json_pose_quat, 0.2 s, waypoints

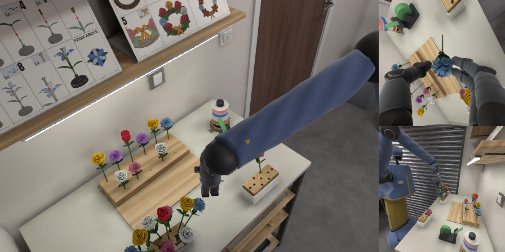R 726 50 238, 40 -15 -90, -80 43 -42, 45, tips 0 -35 176, 15 31 178, -15 35 178. Base. Camera 176 380 1156, 62 -31 -72, -50 -86 -6
{"arm": {"position": [0.726, 0.050, 0.238], "rotation": [0.134, -0.506, 0.834, -0.173], "gripper": 0.045, "thumb": [0.000, -0.035, 0.176], "index": [0.015, 0.031, 0.178], "middle": [-0.015, 0.035, 0.178]}, "base": [0.000, 0.000, 0.000]}

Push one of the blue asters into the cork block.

{"arm": {"position": [0.686, 0.017, 0.225], "rotation": [0.112, -0.512, 0.825, -0.211], "gripper": 0.030, "thumb": [0.000, -0.023, 0.173], "index": [0.015, 0.022, 0.176], "middle": [-0.015, 0.026, 0.176]}}
